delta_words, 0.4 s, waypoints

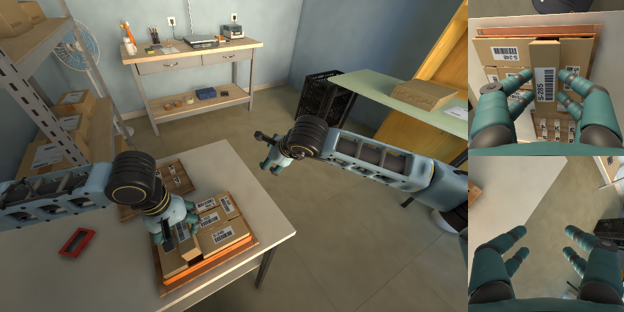R 121 404 426, -13 80 58, 40 -49 77, 53, tips 19 -35 131, 19 34 131, -19 34 131, -19 -35 131. L -132 443 205, 14 99 7, -89 16 -42, 33, tips 19 23 130, 19 -26 131, -19 -25 131, -19 24 131. Base. Camera 1384, 0 69 73, 100 0 0

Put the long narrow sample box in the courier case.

R right 0 open 1t500499500i500501500m500501500r500500500 L left 2 down 15 tipnear 1 tipleft 4 close 15t500484494i500525491m500524491r500476491 B500500500
